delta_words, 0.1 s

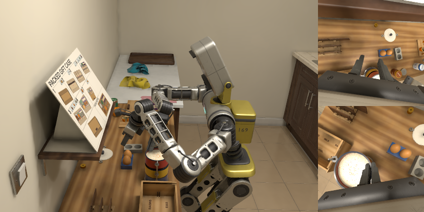R -17 830 1255, -32 91 -27, -65 -1 76, 5. L -120 727 1161, -37 89 27, 32 -15 94, 40. Base. Camera 981, 1 43 90, 100 -3 0

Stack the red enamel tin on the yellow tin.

R right 1 down 9 tipaway 0 close 5 L right 0 B500500500
